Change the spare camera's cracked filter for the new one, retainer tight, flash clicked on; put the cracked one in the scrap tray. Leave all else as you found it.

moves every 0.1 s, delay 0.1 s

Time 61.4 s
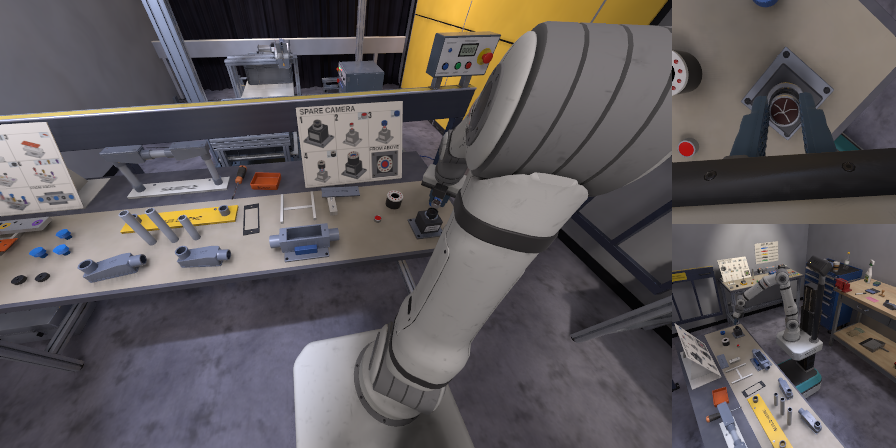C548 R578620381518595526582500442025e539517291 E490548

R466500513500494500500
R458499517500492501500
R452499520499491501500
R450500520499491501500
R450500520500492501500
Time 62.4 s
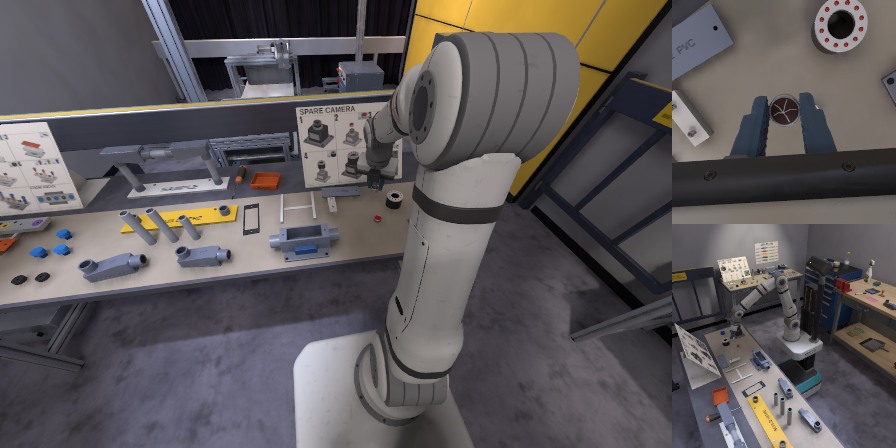C548 R528620401510595529595500469025e529519302 E490548

R450499520501491501500
R450500520500491501500
R450500521500491501500
R450499521501492501500
R450499520501492501500
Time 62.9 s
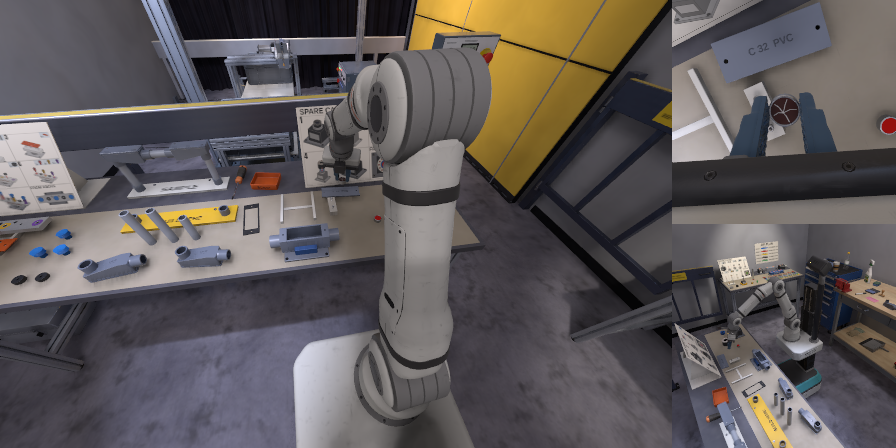C548 R500620412504595531599501485025e520524312 E490548

R451499519501491501500
R451499520502491500500
R451499520502491500500
R450500520501491500500
R450500520501491501500
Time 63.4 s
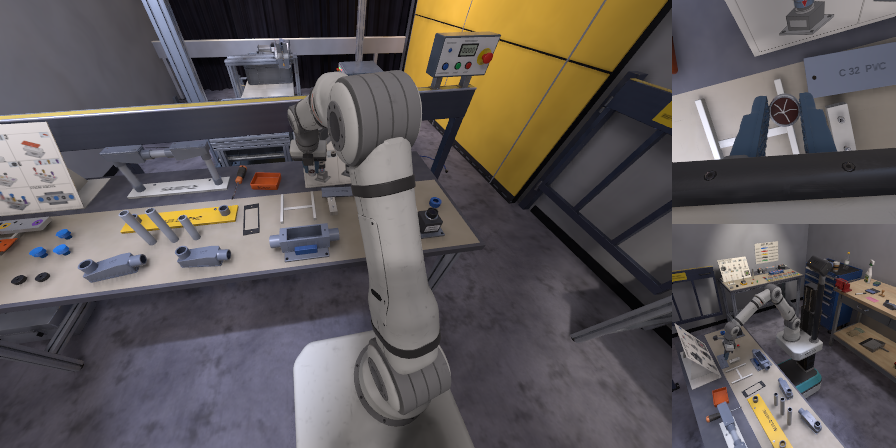C548 R473619423499594533600500502025e508532323 E490548

R450499520502492501500
R451499519502492500500
R451500520502491500500
R451502520502491500500
R451507519502492501500
